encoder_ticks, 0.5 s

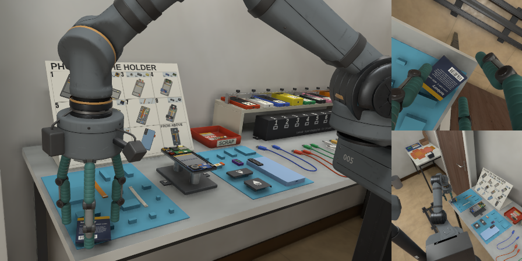R joints -15 33 50 85 -14 53 -27, 624 -91 45, 0 0 -100, 9 100 0, 80. Torso joints 745. Base. Camera 647 439 390, -34 -89 -30, -94 32 10
1876,2422,2612,3015,1889,2649,1743,80,745,0,0,2048

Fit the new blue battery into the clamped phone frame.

1891,2428,2615,3021,1897,2635,1715,80,745,0,0,2048
